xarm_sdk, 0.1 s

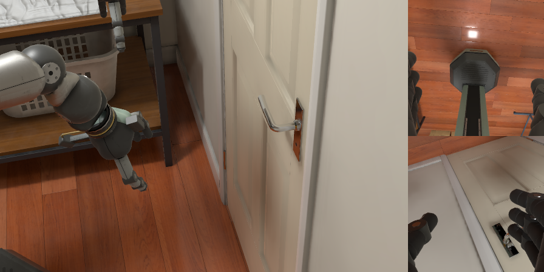R 547 -388 1110, 36 29 -89, 8 94 33, 84, tips 0 -55 145, 23 46 146, 0 46 146, -23 46 146. L 559 24 1138, 0 0 -100, 0 -100 0, 126, tips 0 76 145, 23 -74 147, 0 -74 147, -23 -74 147. Camera 506 -1315 1974, 13 73 -66, 98 -21 -4
right.set_servo_cartesian([546.5, -387.6, 1110.0, 159.4, 18.3, 168.3])
right.set_gripper_position(564)
right.move_thumb(0.0, -55.3, 145.3)
right.move_index(23.0, 46.1, 146.4)
right.move_middle(0.0, 46.1, 146.4)
right.move_ring(-23.0, 46.1, 146.4)
left.set_servo_cartesian([559.4, 24.4, 1138.3, -179.9, 0.2, 0.0])
left.set_gripper_position(850)
left.move_thumb(0.0, 75.8, 144.9)
left.move_index(23.0, -74.1, 146.5)
left.move_middle(0.0, -74.1, 146.5)
left.move_ring(-23.0, -74.1, 146.5)

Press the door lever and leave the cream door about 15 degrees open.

right.set_servo_cartesian([552.5, -380.2, 1104.3, 150.9, 22.3, 162.3])
right.set_gripper_position(481)
right.move_thumb(0.0, -46.3, 145.3)
right.move_index(23.0, 41.8, 146.5)
right.move_middle(0.0, 41.8, 146.5)
right.move_ring(-23.0, 41.8, 146.5)
left.set_servo_cartesian([559.3, 24.0, 1138.3, -179.9, 0.1, 0.0])
